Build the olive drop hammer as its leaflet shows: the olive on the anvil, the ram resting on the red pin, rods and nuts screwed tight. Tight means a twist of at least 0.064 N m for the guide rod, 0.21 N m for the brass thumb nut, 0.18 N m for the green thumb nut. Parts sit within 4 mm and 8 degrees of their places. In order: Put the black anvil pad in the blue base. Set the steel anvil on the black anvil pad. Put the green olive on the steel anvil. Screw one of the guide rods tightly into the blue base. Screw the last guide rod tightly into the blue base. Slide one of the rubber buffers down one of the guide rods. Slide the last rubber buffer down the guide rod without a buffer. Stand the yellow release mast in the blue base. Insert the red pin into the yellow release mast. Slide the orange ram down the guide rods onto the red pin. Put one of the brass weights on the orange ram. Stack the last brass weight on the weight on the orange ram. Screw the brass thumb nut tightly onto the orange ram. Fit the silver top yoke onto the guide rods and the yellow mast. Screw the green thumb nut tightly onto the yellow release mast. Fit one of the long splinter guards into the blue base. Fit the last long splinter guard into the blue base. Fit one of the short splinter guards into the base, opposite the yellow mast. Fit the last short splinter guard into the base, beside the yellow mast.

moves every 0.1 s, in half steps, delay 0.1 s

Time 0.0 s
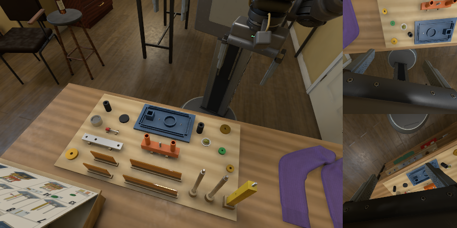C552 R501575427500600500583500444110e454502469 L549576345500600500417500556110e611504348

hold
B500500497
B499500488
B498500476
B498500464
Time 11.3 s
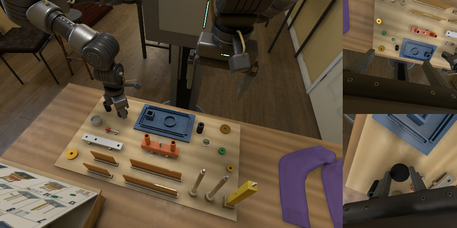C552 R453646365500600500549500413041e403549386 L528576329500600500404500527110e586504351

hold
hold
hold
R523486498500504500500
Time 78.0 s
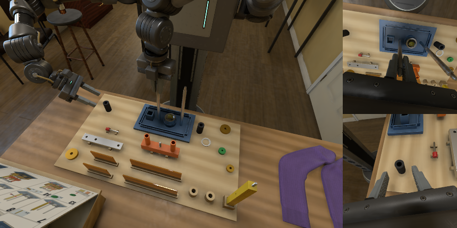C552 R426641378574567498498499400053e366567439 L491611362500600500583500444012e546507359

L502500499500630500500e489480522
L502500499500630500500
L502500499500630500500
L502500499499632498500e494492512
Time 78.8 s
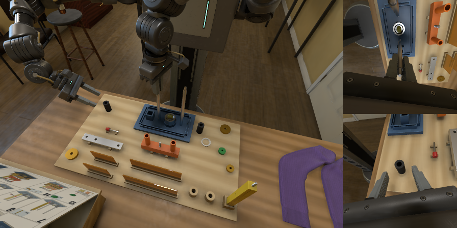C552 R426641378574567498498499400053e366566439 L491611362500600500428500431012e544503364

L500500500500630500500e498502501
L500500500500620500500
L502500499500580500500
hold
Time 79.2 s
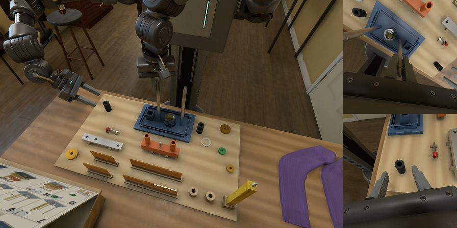C552 R426641378574567498498499400053e366567439 L491611362500600500400500508012e543502365

L500500500500506500500
hold
hold
L502502499500500500510
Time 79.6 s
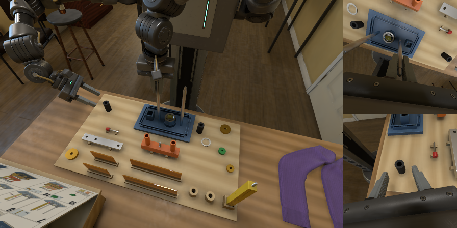C552 R426641378574567498498499400053e366567439 L491611362500600500401500516012e543502365

L500502500500500500507
hold
hold
hold
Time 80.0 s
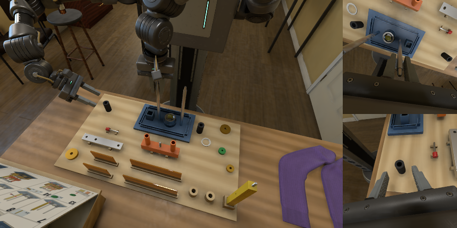C552 R426641378574567498498499400053e366567439 L491611362500600500401500516019e543502365

hold
hold
hold
L502500499500450500500
L502500499500402500500
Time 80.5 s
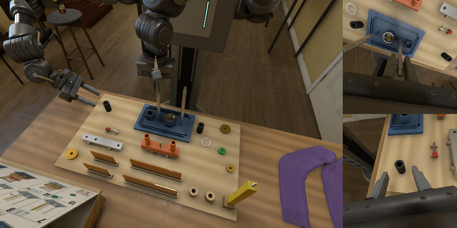C552 R426641378574567498498499400053e366567439 L491611362500600500400500506019e543503364

L501500502500372500500
L501498502500370500500
L501500502500370500500e505516482
L500500500499370498500
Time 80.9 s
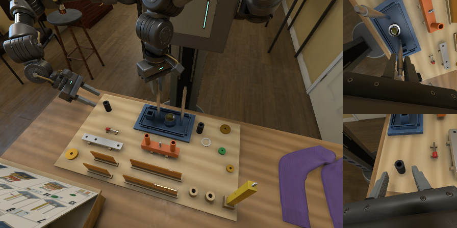C552 R426641378574567498498499400053e366567439 L491611362500600501432500427019e546506359

L500500500499370498500
L500500500498370501500
L502500499498370501500
L502500499500370500500e506518484
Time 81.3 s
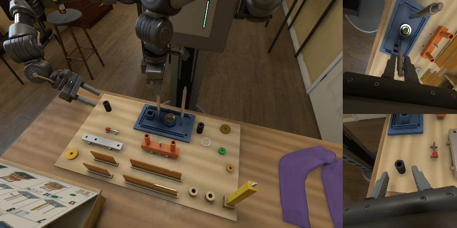C552 R426641378574567498498499400053e366566439 L491611362500600500503500400019e546509356

L500500500500370500500
L500500503500372500500
L500500503500372500500
L500500500500370500500e502520486
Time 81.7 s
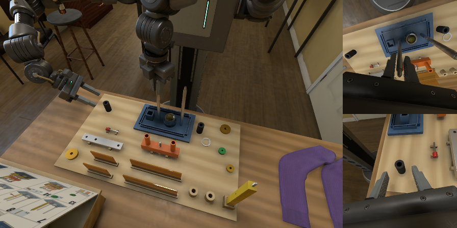C552 R426641378574567498498499400053e366566439 L491611362500600500586500449019e548515352

L502500499500370500500
L500500500500372500500
L500500500500372500500
L500500500500370500500e500518490
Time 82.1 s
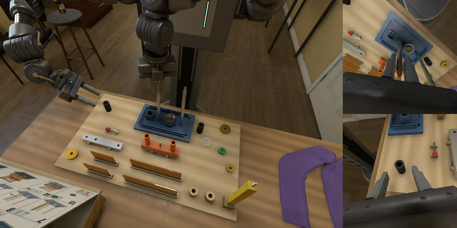C552 R426641378574567498498499400053e366566439 L491611362500600500594500534019e548520349

L500500500500370500500
L501500502500370500500e499512496
L501500502500372500500e498500501
L502500499500370500500
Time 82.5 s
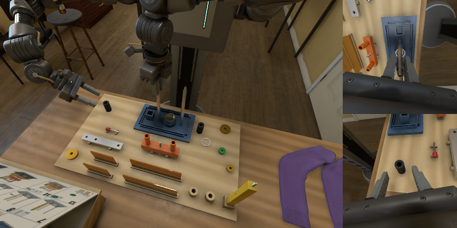C552 R426641378574567498498499400053e366567439 L491611362500600500532500595019e548522348

L500498500500370500500e498506497
L501500502500380500500e500496503
L500500500500420500500
hold
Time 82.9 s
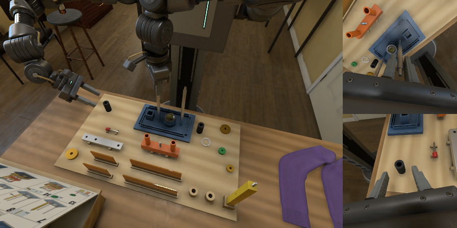C552 R426641378574567498498499400053e366566439 L491611362500600499461500592019e548522348

hold
L502500499500500500500
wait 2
L501500502500500500482
hold
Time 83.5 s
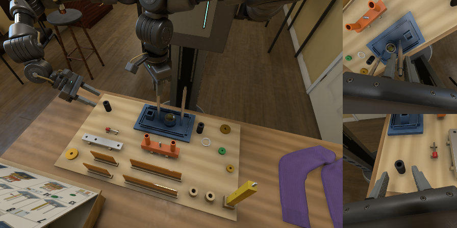C552 R426641378574567498498499400053e366567439 L491611362500600500455500589019e548522348

hold
hold
hold
hold
L500500500500550500500e499486508
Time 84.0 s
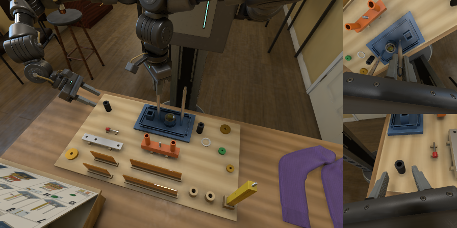C552 R426641378574567498498499400053e366567439 L491611362500600500455500589012e548522348

L500500500500598500500
L500500500500628500500
L500500500500628500500e496476515
L500500500500630500500
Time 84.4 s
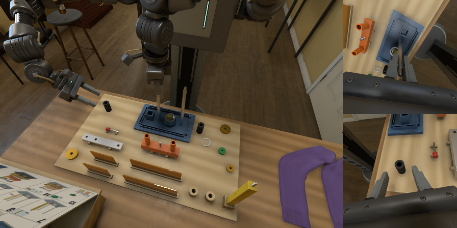C552 R426641378574567498498499400053e366567439 L491611362500600500528500596012e548518350

L500500500500628500500
L500500500500630500500e495478518
L501500502500628500500
L501500502500630500500
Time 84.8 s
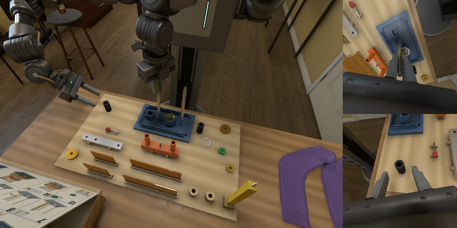C552 R426641378574567498498499400053e366567439 L491611362500600500592500539012e547513353

L501500502500630500500e492478520
L501500502500632500500
L501500502500630500500
L501500502500628500500
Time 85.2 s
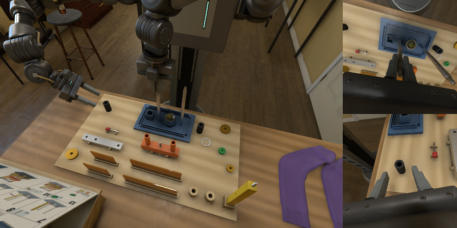C552 R426641378574567498498499400053e366567439 L491611362500600500588500452012e546509357

L501500502500628500500e492476523
L503500500500630500500
L503500500500628500500
L503500500500630500500
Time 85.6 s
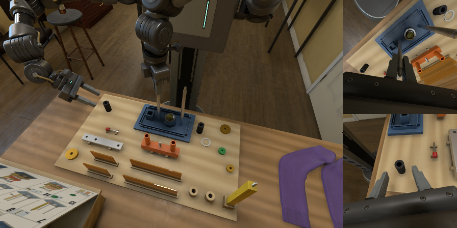C552 R426641378574567498498499400053e366567439 L491611362500600500518500402012e545505361

L503500500500628500500e490480524
L503500500500628500500e495490511
L503500500500630500500
L502500499500630500500e502502496
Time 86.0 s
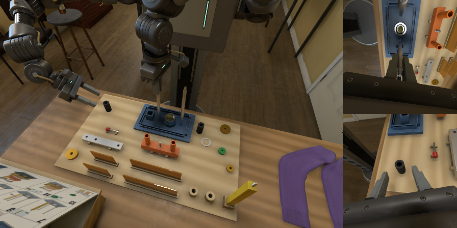C552 R426641378574567498498499400053e366566439 L491611362500600500435500424012e543503364

L502500499500630500500
L502500499500630500500e500498503
L502500499500620500500e503502498
L502500499500578500500
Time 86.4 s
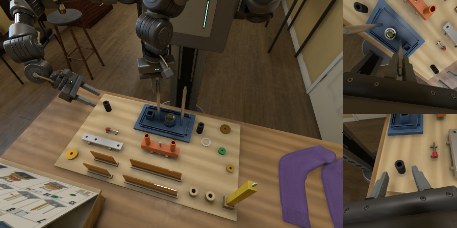C552 R426641378574567498498499400053e366567439 L491611362500600500400500501012e543503364

L502500499500534500500
hold
hold
L502498499500498500510
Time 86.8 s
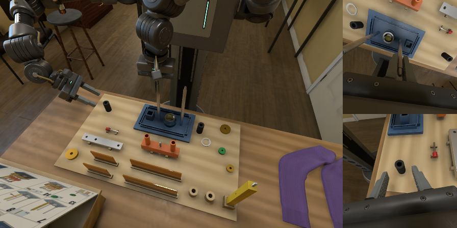C552 R426641378574567498498499400053e366567439 L491611362500600500401500516012e543503364

L502498499500500500507
hold
hold
hold
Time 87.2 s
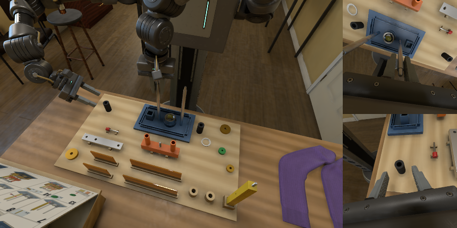C552 R426641378574567498498499400053e366567439 L492611362500600500401500516019e544503364

hold
L500500500500450500500
L500500500500400500500
L500500500500372500500
L500502500500370500500
